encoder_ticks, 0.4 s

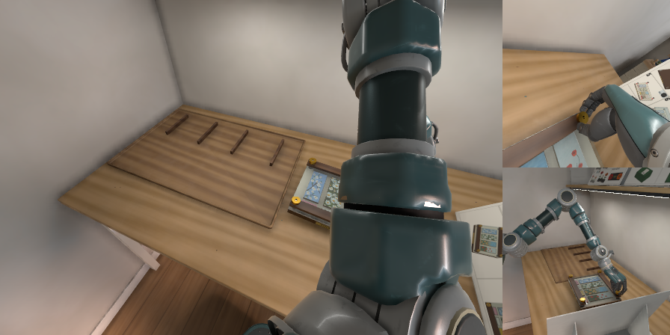R joints -45 145 -68 111 165 4 70, 135 -655 68, 1 0 -100, -45 -89 0, 17, tips 14 28 125, 24 61 125, 6 60 124, -10 43 56, -22 42 51. Torso joints 634. Base. Head -38 46. Camera 117 -54 556, 55 -42 -72, -61 -79 0
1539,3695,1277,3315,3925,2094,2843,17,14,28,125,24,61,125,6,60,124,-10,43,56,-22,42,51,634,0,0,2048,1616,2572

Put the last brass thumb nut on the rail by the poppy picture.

1524,3641,1363,3106,3870,1581,3371,2,15,39,123,23,58,124,6,56,122,-11,42,56,-22,42,50,636,0,0,2048,1617,2572
